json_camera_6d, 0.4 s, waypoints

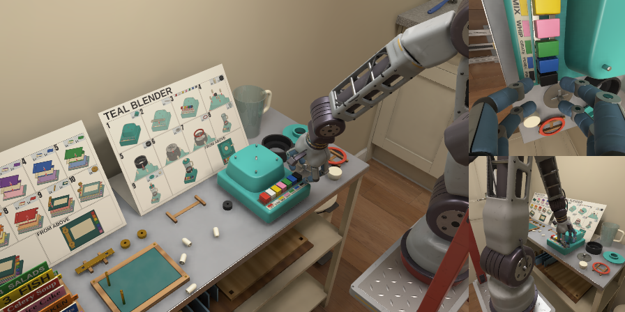R 197 39 1280, -9 52 85, -64 -69 35, 34, tips 18 -25 147, 18 25 146, -18 24 146, -18 -23 146. Base. Camera 924, 2 -77 -63
{"arm": {"position": [0.197, 0.039, 1.280], "rotation": [-0.768, 0.511, -0.387, -0.635, -0.688, 0.352], "gripper": 0.034, "thumb": [0.018, -0.025, 0.147], "index": [0.018, 0.025, 0.146], "middle": [-0.018, 0.024, 0.146], "ring": [-0.018, -0.023, 0.146]}, "base": [0.000, 0.000, 0.000]}

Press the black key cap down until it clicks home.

{"arm": {"position": [0.199, 0.031, 1.272], "rotation": [-0.768, 0.511, -0.387, -0.635, -0.687, 0.352], "gripper": 0.033, "thumb": [0.018, -0.024, 0.147], "index": [0.018, 0.025, 0.146], "middle": [-0.018, 0.024, 0.146], "ring": [-0.018, -0.024, 0.146]}, "base": [0.000, 0.000, 0.000]}
